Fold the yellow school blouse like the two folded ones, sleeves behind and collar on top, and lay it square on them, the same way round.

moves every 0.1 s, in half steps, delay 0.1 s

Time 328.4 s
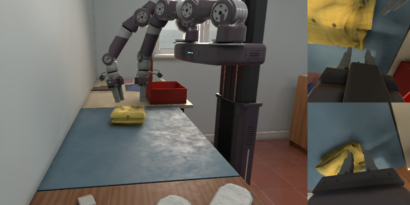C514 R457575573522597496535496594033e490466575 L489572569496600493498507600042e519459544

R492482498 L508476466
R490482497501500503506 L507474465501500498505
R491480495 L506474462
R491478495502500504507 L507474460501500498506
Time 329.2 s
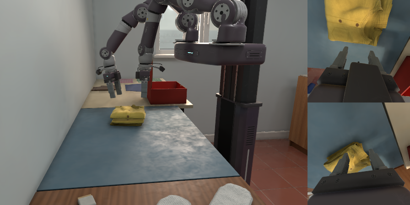C514 R453567572519598498536495593060e490461574 L491562554497600496499504600064e517443536

R492474493504502505500 L505478459504500498500
R492474493504502505507 L507480460504500498505
R492474493503500506500 L506482462504500498500
R495476493501500505500 L507484465504500498500
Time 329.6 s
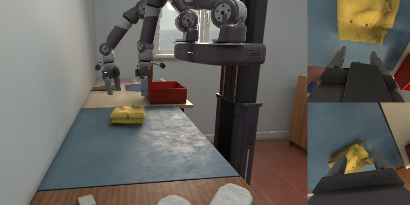C514 R451562571514599501537494593075e492457573 L492558545498600498499502600075e515437530

L505490480
R501494498502500501500
L501498498
hold
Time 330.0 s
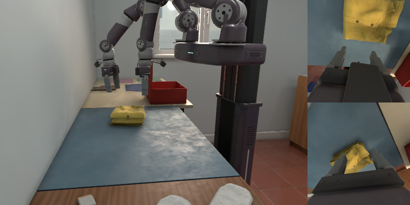C514 R450559570512599502537494593075e493454572 L493556541500600500499500600075e514434526

R505498499500500500492 L503498495500500500503
R510500494500498500500 L507496481
R517502491500496500490 L508492466500500500503
R520504489499494502500e500490496 L510490455e498492487
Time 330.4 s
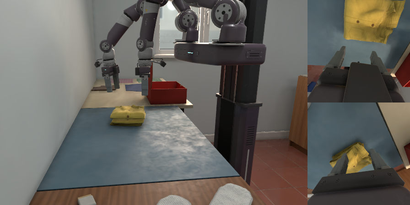C514 R450559570512599502537494593067e494454572 L493556540500600500499500600078e514434525

R523506488499492502489e503488495 L512490451500500500504
R529510487499492502500e506492494 L512490451e496490484
R531514486499492502485 L509490452500500500503e494486471
R535516483499492502500e507496492 L512490451e498494480
